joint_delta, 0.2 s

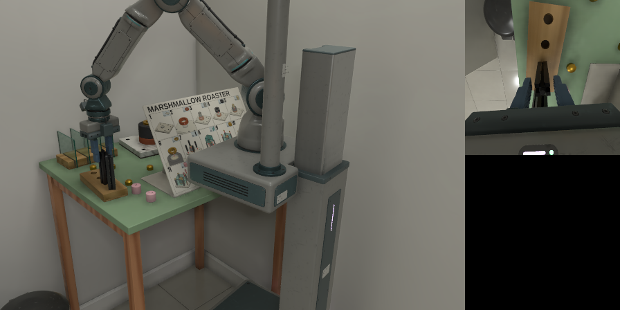R joints -47 37 -9 108 9 36 34, 433 322 120, 0 0 -100, -2 -100 0, 36. Torso joints 593. Base. Camera -640 1029 617, 57 -73 -37, -78 -62 2

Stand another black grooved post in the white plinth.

R501505501501501494499500 B500500500
